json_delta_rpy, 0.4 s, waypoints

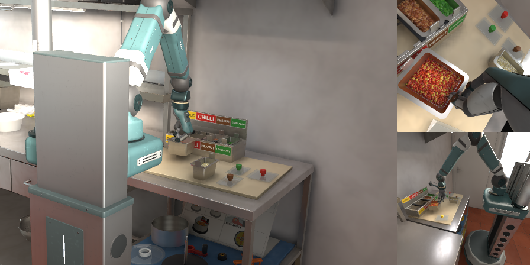R 526 123 902, -2 60 -80, 3 -80 -60, 0, tips 38 51 118, 21 43 118, 5 40 64. Base. Camera -958 -843 1395, 84 48 -25, 51 -86 5

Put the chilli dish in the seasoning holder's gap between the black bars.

{"arm": {"position": {"x": 4.3, "y": 2.6, "z": 30.0}, "rotation": {"roll": 0.8, "pitch": -2.2, "yaw": -4.0}, "thumb": {"thumb_x": -19.4, "thumb_y": 11.3, "thumb_z": -4.2}, "index": {"index_x": -0.5, "index_y": -3.3, "index_z": -1.8}, "middle": {"middle_x": 0.0, "middle_y": 0.1, "middle_z": 0.0}}}
